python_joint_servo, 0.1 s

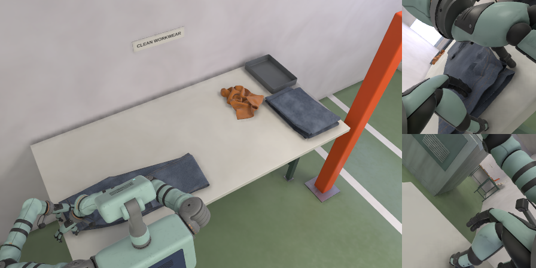R joints 81 6 -68 78 86 -56 7, 410 236 18, 0 13 -99, 1 99 13, 58, tips 13 4 104, 18 75 106, 4 74 105. L joints 58 63 -50 90 133 -75 -43, 512 202 15, 0 -9 -100, 1 100 -9, 58, tips 14 -4 104, 18 -75 106, 4 -75 105. Torso joints 193. Base. Camera -500 142 1554, 55 -36 -75, -52 -85 3
right.servo_j([1.408, 0.110, -1.189, 1.354, 1.505, -0.976, 0.126])
right.gripper.move(0.058)
right.move_thumb(0.013, 0.004, 0.104)
right.move_index(0.018, 0.075, 0.106)
right.move_middle(0.004, 0.074, 0.105)
left.servo_j([1.010, 1.094, -0.867, 1.575, 2.327, -1.309, -0.757])
left.gripper.move(0.058)
left.move_thumb(0.014, -0.004, 0.104)
left.move_index(0.018, -0.075, 0.106)
left.move_middle(0.004, -0.075, 0.105)
torso.move(0.193)
base.move(0.000, 0.000, 0.000)

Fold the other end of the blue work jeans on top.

right.servo_j([1.437, 0.116, -1.188, 1.372, 1.522, -1.010, 0.167])
left.servo_j([1.021, 1.105, -0.865, 1.585, 2.338, -1.321, -0.740])
left.move_thumb(0.014, -0.004, 0.105)
left.move_index(0.018, -0.073, 0.106)
left.move_middle(0.004, -0.075, 0.106)
